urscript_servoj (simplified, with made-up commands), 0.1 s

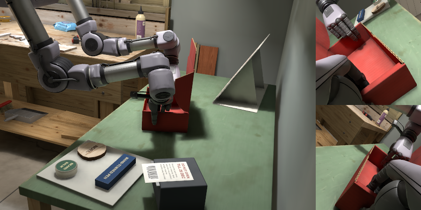R joints 17 -1 88 47 -102 -80, 468 -118 47, -1 17 -98, -3 98 17, 10, tips 15 32 125, 21 58 125, 5 56 125, -11 40 64, -27 37 59. L joints 21 -9 83 27 -98 -81, 498 112 37, 2 4 -100, -3 100 4, 3, tips 14 -30 124, 20 -48 123, 5 -48 122, -12 -43 55, -28 -40 52. Torso joints 694. Base. Camera 513 -1093 515, -3 92 -39, 100 6 5
right: servoj([0.2920, -0.0256, 1.5362, 0.8153, -1.7750, -1.3959])
right: rq_move(228)
right: set_thumb([0.015, 0.032, 0.125])
right: set_index([0.021, 0.058, 0.125])
right: set_middle([0.005, 0.056, 0.125])
right: set_ring([-0.011, 0.040, 0.064])
right: set_little([-0.027, 0.037, 0.059])
left: servoj([0.3587, -0.1575, 1.4399, 0.4655, -1.7163, -1.4069])
left: rq_move(247)
left: set_thumb([0.014, -0.030, 0.124])
left: set_index([0.020, -0.048, 0.123])
left: set_middle([0.005, -0.048, 0.122])
left: set_ring([-0.012, -0.043, 0.055])
left: set_little([-0.028, -0.040, 0.052])
set_torso([0.694])
set_base([0.000, 0.000, 0.0000])

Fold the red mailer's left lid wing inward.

right: servoj([0.2773, -0.0640, 1.5242, 0.7118, -1.7682, -1.4226])
right: rq_move(235)
right: set_thumb([0.015, 0.031, 0.124])
right: set_index([0.021, 0.054, 0.125])
right: set_middle([0.005, 0.051, 0.126])
right: set_ring([-0.011, 0.040, 0.066])
right: set_little([-0.027, 0.037, 0.060])
left: servoj([0.3423, -0.1505, 1.4129, 0.4848, -1.6947, -1.4156])
left: rq_move(255)
left: set_thumb([0.020, -0.070, 0.105])
left: set_index([0.020, -0.035, 0.116])
left: set_middle([0.005, -0.033, 0.114])
left: set_ring([-0.012, -0.043, 0.057])
left: set_little([-0.027, -0.039, 0.052])
set_torso([0.693])
set_base([0.000, 0.000, -0.0001])
